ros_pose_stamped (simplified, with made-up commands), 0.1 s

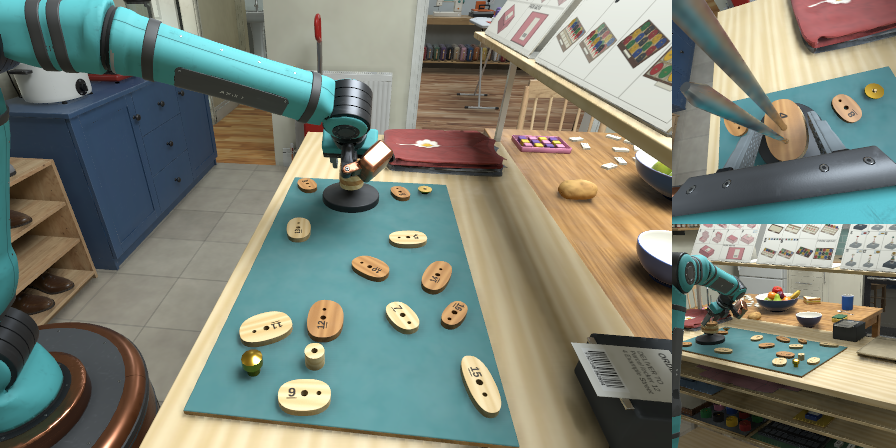R 799 276 103, 11 67 -73, 99 -16 0, 64. Camera 717 -580 461, 5 85 -52, 100 -5 0
pose: {position: {x: 0.7987, y: 0.2761, z: 0.1027}, orientation: {x: -0.707, y: -0.605, z: -0.278, w: 0.237}}
gripper: {position: 0.0642}

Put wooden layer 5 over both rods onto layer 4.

pose: {position: {x: 0.7986, y: 0.2719, z: 0.1055}, orientation: {x: -0.710, y: -0.602, z: -0.279, w: 0.236}}
